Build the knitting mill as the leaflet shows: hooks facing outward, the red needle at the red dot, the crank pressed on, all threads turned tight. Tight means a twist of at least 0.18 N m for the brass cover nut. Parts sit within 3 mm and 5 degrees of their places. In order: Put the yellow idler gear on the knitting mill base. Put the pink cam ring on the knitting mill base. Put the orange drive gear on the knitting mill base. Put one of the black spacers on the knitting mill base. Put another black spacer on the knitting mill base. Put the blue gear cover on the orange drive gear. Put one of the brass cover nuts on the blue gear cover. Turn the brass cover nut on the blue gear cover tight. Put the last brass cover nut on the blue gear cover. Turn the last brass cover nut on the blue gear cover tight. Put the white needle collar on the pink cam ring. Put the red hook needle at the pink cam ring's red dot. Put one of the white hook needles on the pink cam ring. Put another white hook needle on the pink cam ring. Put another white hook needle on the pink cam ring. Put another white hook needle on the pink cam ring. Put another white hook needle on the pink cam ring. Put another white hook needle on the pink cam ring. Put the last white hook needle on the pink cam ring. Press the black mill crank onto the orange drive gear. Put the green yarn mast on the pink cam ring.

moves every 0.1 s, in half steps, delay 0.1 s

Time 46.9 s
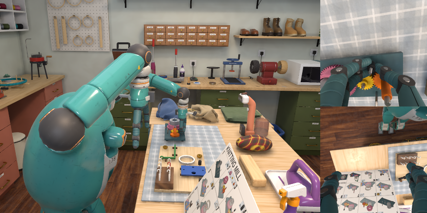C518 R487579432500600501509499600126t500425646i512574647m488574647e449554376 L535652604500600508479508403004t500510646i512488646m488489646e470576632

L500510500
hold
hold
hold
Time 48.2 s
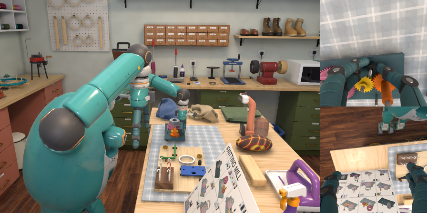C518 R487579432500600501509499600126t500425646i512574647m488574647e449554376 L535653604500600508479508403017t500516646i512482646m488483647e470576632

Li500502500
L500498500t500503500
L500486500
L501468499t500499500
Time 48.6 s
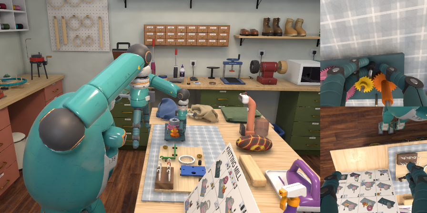C518 R487579432500600501509499600126t500425646i512574647m488574647e449554376 L535652604500600508479508403022t500522645i512483646m488483647e470576632

L502440496t500497500
L502426485499500501500t500498500i500498500m500499500
L509450447499502501500
L516482407497506500500e551502470
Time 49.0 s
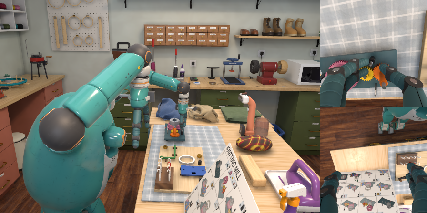C518 R487579432500600501509499600126t500425646i512574647m488574647e449554376 L536640601500600507479507402020t500520645i512482646m488482647e471573631

L520502393497508500500m500499500e560506462
L520508393497506500500e563510457
L519510392497506500500e564512451
L519512392497506500500
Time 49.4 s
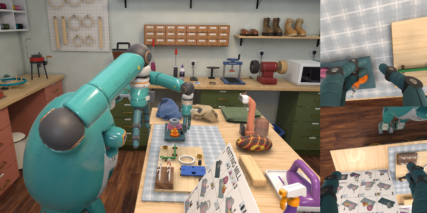C518 R487579432500600501509499600126t500425646i512574647m488574647e449554376 L540640577501600506474506404021t500520645i512481646m488481647e485575621

L520508393497506500500
L522512392496508501500
L522510392497508500500
L519510392497506500500
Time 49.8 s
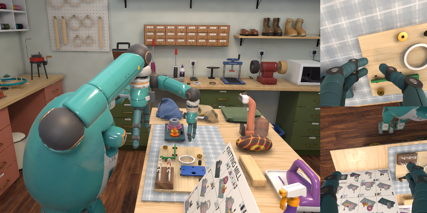C518 R487579432500600501509499600126t500425646i512574647m488574647e449554376 L545642553500600503469503405021t500520645i512481646m488481647e498579607

L519510392497506500500
L520510393497506500500e543508419
L518512403497506500500e534506421
L516514416497506500500
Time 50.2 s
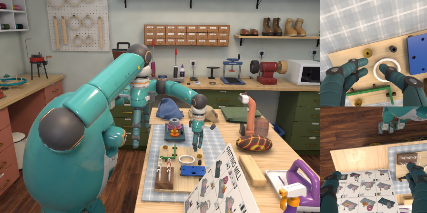C518 R487579432500600501509499600126t500425646i512574647m488574647e449554376 L549645530500600502464502407021t500520645i512481646m488481647e508581588

L510518448
L504526480
L500516497
L500504500
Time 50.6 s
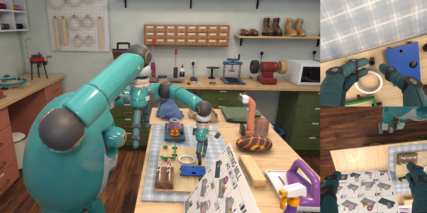C518 R487579432500600501509499600126t500425646i512574647m488574647e449554376 L551649520500600501463501407021t500520645i512481646m488481647e510584582

hold
hold
L498512504497500500500
L498524507
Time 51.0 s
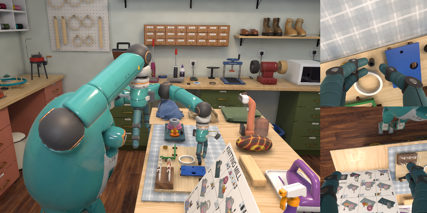C518 R487579432500600501509499600126t500425646i512574647m488574647e449554376 L551650520500600500463500407021t500520645i512481646m488481647e510584583

L500530506
L501528501
L500518500
hold
